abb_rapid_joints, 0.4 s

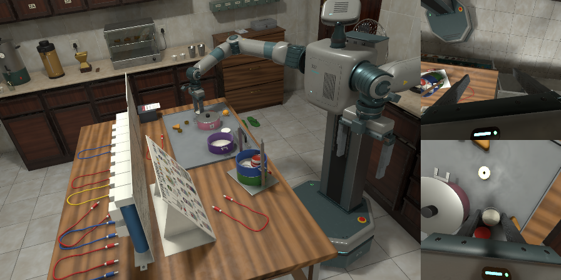R joints 104 79 -118 93 -88 75 13, 509 -611 31, 0 0 -100, 0 -100 0, 62. L joints -19 123 22 100 120 -84 21, 506 500 306, 0 0 -100, 0 100 0, 128. Torso joints 691. Base. Camera 1219 963 915, -37 -76 -53, -86 49 -11
T_ROB_R: MoveAbsJ [104.2,79.0,-118.4,93.2,-88.0,75.2,13.3], vmax, fine, tool0;
T_ROB_R: g_MoveTo 61.8;
T_ROB_L: MoveAbsJ [-19.0,122.9,21.8,100.4,120.5,-84.2,20.6], vmax, fine, tool0;
T_ROB_L: g_MoveTo 128.0;
Set_torso [690.6];
Set_base [0.0,0.0,0.0];

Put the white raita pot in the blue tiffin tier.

T_ROB_R: MoveAbsJ [104.3,78.9,-118.3,93.1,-87.9,75.3,13.3], vmax, fine, tool0;
T_ROB_R: g_MoveTo 10.3;
Set_base [0.1,-0.2,0.0];
